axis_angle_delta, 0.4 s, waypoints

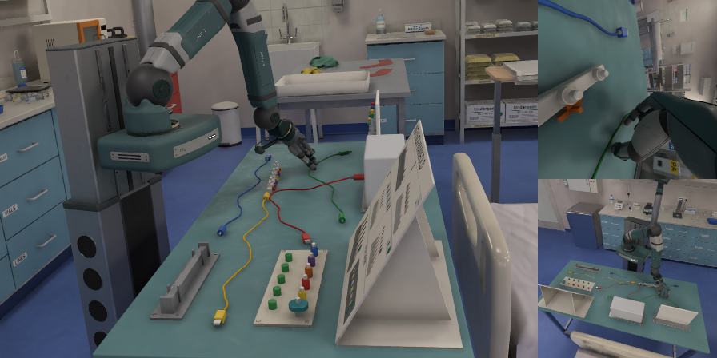R 270 478 14, 57 17 -81, -28 96 0, 22, tips 14 21 124, 15 73 125, 6 43 74. Base. Camera 1035 -1273 554, -45 85 -29, 89 44 -8

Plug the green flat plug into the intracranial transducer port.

position: -1.8 0.5 2.0; rotation: -0.50 0.35 0.79 0.8; gripper: 2.2; thumb: 0.2 0.0 0.0; index: 0.1 -0.1 0.0; middle: 0.0 0.0 0.0
base: 0.1 0.0 0.0
